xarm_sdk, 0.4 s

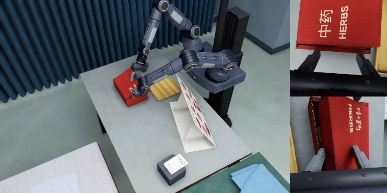R 558 -130 895, 46 21 -87, 88 1 47, 60. L 595 0 865, 1 -44 -90, -100 -1 0, 79. Base. Camera 1046 1159 2132, -27 -64 -72, -89 44 -6
right.set_servo_cartesian([558.1, -130.1, 895.4, 151.6, -10.4, 96.0])
right.set_gripper_position(466)
left.set_servo_cartesian([594.7, -0.4, 865.0, -179.9, -26.1, -89.5])
left.set_gripper_position(612)
base.move(0.0, 0.0, 0.0)

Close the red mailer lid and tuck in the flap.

right.set_servo_cartesian([553.4, -130.5, 888.6, 172.9, -11.4, 91.9])
right.set_gripper_position(464)
left.set_servo_cartesian([592.2, -0.3, 855.7, -180.1, -25.2, -89.7])
left.set_gripper_position(616)
base.move(-0.1, 0.1, 0.0)
